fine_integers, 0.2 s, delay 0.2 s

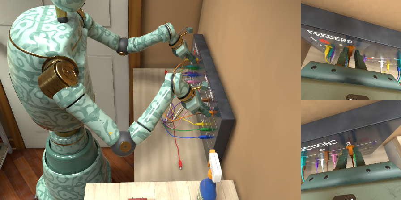R 618 -216 224, 71 -4 -70, -6 -100 -1, 24. L 643 143 239, 71 -3 -71, -5 -100 0, 24. Base. Camera 257 -1037 1026, 11 74 -66, 99 -12 4
61839,-21568,22423,28824,-998,12065,2381,64318,14334,23900,28870,-729,11940,2381,0,0,0

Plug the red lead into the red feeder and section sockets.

61062,-21535,22778,28838,-997,12035,2381,63261,14499,24328,28878,-730,11910,2381,10,1,2
